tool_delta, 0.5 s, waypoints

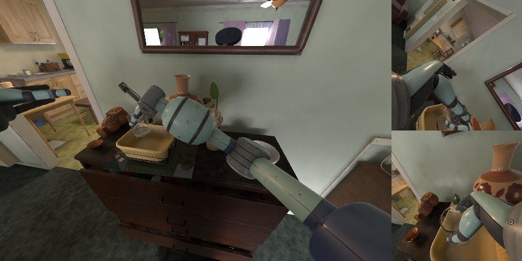R -247 260 493, -68 72 13, 20 0 98, 70, tips 14 5 124, 21 89 126, 4 91 125, -13 87 121. L -349 94 321, 47 3 88, 88 -8 -47, 96, tips 15 12 123, 21 -106 124, 4 -106 125, -13 -107 122. Camera 459, 0 54 84, 100 0 0

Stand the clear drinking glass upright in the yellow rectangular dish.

R480512558499500500485t502540493i499479499m500487499r501494500 L500504500499500501500
